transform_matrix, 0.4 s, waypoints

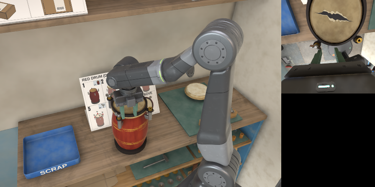R 457 68 295, 0 0 -100, -38 -93 0, 42. Base. Camera -112 510 967, 59 -52 -62, -66 -75 0
matrix: 0.926 -0.378 0.000 0.457 -0.378 -0.926 -0.001 0.068 0.001 0.001 -1.000 0.295; gripper: 0.042
base: 0.000 0.000 0.000

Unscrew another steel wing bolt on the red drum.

matrix: 0.853 -0.522 -0.002 0.484 -0.522 -0.853 0.000 0.052 -0.002 0.001 -1.000 0.295
